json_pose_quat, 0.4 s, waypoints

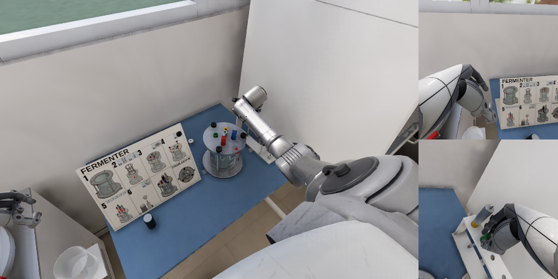R 640 -650 931, 0 0 -100, 55 -83 0, 12, tips 16 35 134, 26 62 135, 6 66 135, -11 44 70. L 538 202 1123, 12 -56 -82, -98 -21 0, 18, tips 16 -27 122, 18 -75 123, 7 -47 80, -11 -43 71. Base. Head -34 48. Camera 121 -45 1617, 55 -37 -75, -56 -83 0
{"right": {"position": [0.640, -0.650, 0.931], "rotation": [0.000, 0.958, 0.287, 0.002], "gripper": 0.012, "thumb": [0.016, 0.035, 0.134], "index": [0.026, 0.062, 0.135], "middle": [0.006, 0.066, 0.135], "ring": [-0.011, 0.044, 0.070]}, "left": {"position": [0.538, 0.202, 1.123], "rotation": [0.187, 0.741, -0.602, 0.232], "gripper": 0.018, "thumb": [0.016, -0.027, 0.122], "index": [0.018, -0.075, 0.123], "middle": [0.007, -0.047, 0.080], "ring": [-0.011, -0.043, 0.071]}, "base": [0.000, 0.000, 0.000], "head": [-0.592, 0.838]}

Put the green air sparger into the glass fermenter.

{"right": {"position": [0.640, -0.651, 0.966], "gripper": 0.000, "thumb": [0.018, 0.057, 0.126], "index": [0.024, 0.052, 0.131], "middle": [0.006, 0.054, 0.131], "ring": [-0.011, 0.044, 0.066]}, "left": {"rotation": [0.187, 0.740, -0.602, 0.233], "gripper": 0.017, "ring": [-0.011, -0.044, 0.071]}, "head": [-0.591, 0.838]}
